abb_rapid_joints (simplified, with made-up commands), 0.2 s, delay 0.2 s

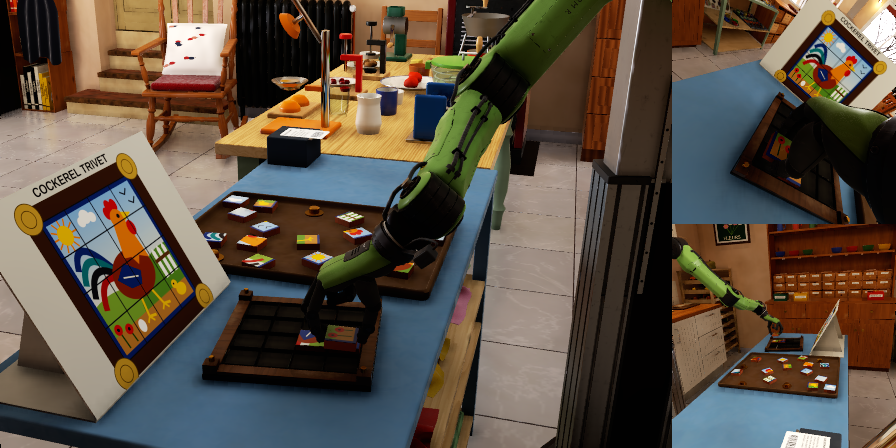R joints 5 40 62 -70 90, 374 -609 66, -2 -5 -100, -9 -99 5, 40, tips 14 19 124, 24 73 125, 6 73 125, -10 43 56. Torso joints 867. Base. Camera 1320 -582 605, -93 -3 -37, -4 100 1
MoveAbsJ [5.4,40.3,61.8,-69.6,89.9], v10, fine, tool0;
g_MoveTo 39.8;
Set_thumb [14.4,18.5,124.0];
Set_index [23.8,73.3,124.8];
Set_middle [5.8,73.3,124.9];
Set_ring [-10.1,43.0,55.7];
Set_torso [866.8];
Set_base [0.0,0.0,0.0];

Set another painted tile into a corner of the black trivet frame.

MoveAbsJ [8.1,38.7,54.7,-64.3,88.0], v150, fine, tool0;
g_MoveTo 24.8;
Set_thumb [15.4,29.5,123.0];
Set_index [22.9,68.4,124.2];
Set_middle [5.6,67.5,123.1];
Set_ring [-10.1,43.0,55.8];
